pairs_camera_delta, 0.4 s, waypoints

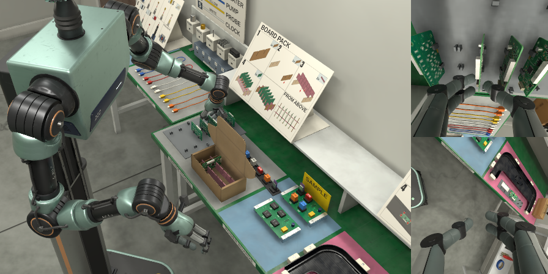R -20 294 1247, 49 64 60, 83 -14 -54, 20, tips 0 -19 145, 12 18 146, -12 18 146. L 21 -89 2030, -16 47 87, -85 39 -36, 12, tips 0 15 145, 12 -14 147, -12 -14 146. Base. Camera 1341, 0 -75 -67

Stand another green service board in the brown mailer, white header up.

R: position x=+0 y=+0 z=+0 rotation rx=+0.1 ry=+0.0 rz=-0.1 grip=+1 thumb thumb_x=+0 thumb_y=+0 thumb_z=+0 index index_x=+0 index_y=+0 index_z=+0 middle middle_x=+0 middle_y=+0 middle_z=+0 | L: position x=+0 y=+2 z=+2 rotation rx=+0.1 ry=+0.1 rz=+0.0 grip=+1 thumb thumb_x=+0 thumb_y=+0 thumb_z=+0 index index_x=+0 index_y=+0 index_z=+0 middle middle_x=+0 middle_y=+0 middle_z=+0 | base forward=+0 left=+0 turn_left=+0.0
